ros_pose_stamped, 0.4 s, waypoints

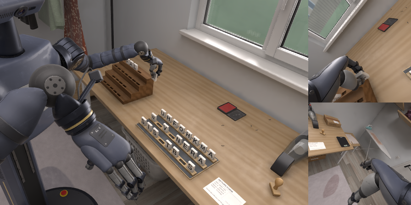R 513 -203 1225, 0 0 -100, 100 0 0, 96, tips 15 -12 123, 21 106 124, 4 106 125, -13 107 122, -28 104 102. L 280 686 965, -8 10 -99, -53 -85 -4, 7, tips 15 -35 124, 24 -57 125, 6 -57 126, -10 -43 56, -22 -42 51. Base. Camera 680 -490 1646, -26 78 -58, 93 36 8
right_pose: {position: {x: 0.5128, y: -0.2029, z: 1.2248}, orientation: {x: -0.708, y: -0.707, z: 0.000, w: 0.001}}
right_gripper: {position: 0.0960}
right_thumb: {thumb_x: 0.0149, thumb_y: -0.0120, thumb_z: 0.1231}
right_index: {index_x: 0.0211, index_y: 0.1057, index_z: 0.1242}
right_middle: {middle_x: 0.0039, middle_y: 0.1063, middle_z: 0.1253}
right_ring: {ring_x: -0.0126, ring_y: 0.1067, ring_z: 0.1216}
right_little: {little_x: -0.0282, little_y: 0.1044, little_z: 0.1022}
left_pose: {position: {x: 0.2802, y: 0.6862, z: 0.9654}, orientation: {x: -0.960, y: 0.274, z: 0.053, w: 0.036}}
left_gripper: {position: 0.0071}
left_thumb: {thumb_x: 0.0153, thumb_y: -0.0352, thumb_z: 0.1241}
left_index: {index_x: 0.0243, index_y: -0.0574, index_z: 0.1252}
left_middle: {middle_x: 0.0065, middle_y: -0.0572, middle_z: 0.1255}
left_ring: {ring_x: -0.0100, ring_y: -0.0431, ring_z: 0.0559}
left_little: {little_x: -0.0217, little_y: -0.0415, little_z: 0.0506}
base: {forward: 0.0000, left: 0.0000, turn_left: 0.000}

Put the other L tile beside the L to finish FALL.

right_pose: {position: {x: 0.5126, y: -0.2030, z: 1.2250}, orientation: {x: -0.708, y: -0.707, z: 0.000, w: 0.001}}
left_pose: {position: {x: 0.1506, y: 0.7822, z: 0.9681}, orientation: {x: -0.957, y: 0.276, z: 0.087, w: 0.038}}
left_gripper: {position: 0.0000}
left_thumb: {thumb_x: 0.0169, thumb_y: -0.0497, thumb_z: 0.1195}
left_index: {index_x: 0.0228, index_y: -0.0503, index_z: 0.1227}
left_middle: {middle_x: 0.0054, middle_y: -0.0501, middle_z: 0.1216}
left_ring: {ring_x: -0.0101, ring_y: -0.0434, ring_z: 0.0557}
left_little: {little_x: -0.0214, little_y: -0.0416, little_z: 0.0506}
base: {forward: -0.0001, left: 0.0001, turn_left: 0.000}
